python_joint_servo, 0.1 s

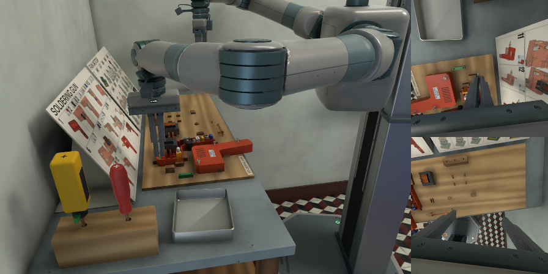R joints 112 42 -96 108 -72 93 -114, 556 -206 220, 0 0 -100, 0 -100 0, 128. L joints 97 52 -97 102 -87 87 -23, 605 318 84, 0 0 -100, 96 29 0, 5. Torso joints 633. Base. Camera 367 1041 475, 13 -89 -43, -99 -13 -3
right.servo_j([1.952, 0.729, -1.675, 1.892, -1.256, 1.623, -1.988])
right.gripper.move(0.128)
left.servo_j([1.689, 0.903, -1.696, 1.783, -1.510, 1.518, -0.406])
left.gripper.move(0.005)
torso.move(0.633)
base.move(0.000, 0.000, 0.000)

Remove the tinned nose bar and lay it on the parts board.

right.servo_j([1.950, 0.729, -1.676, 1.892, -1.257, 1.622, -1.988])
left.servo_j([1.661, 0.939, -1.717, 1.708, -1.533, 1.487, -0.515])
left.gripper.move(0.000)
torso.move(0.634)
